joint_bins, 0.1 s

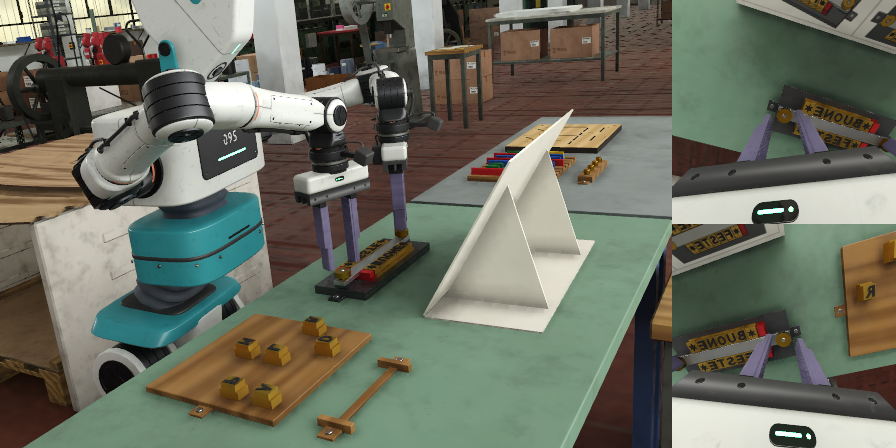R joints 118 25 -110 110 -68 75 108, 392 -73 58, 1 0 -100, -51 -86 -1, 44. L joints 101 42 -92 109 100 -92 -95, 425 163 56, 0 0 -100, 31 -95 0, 44. Torso joints 288. Camera 908 -1158 496, -41 86 -30, 91 40 -10

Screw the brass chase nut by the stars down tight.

134 137 131 130 134 136 122 88 133 133 132 124 133 120 121 88 128
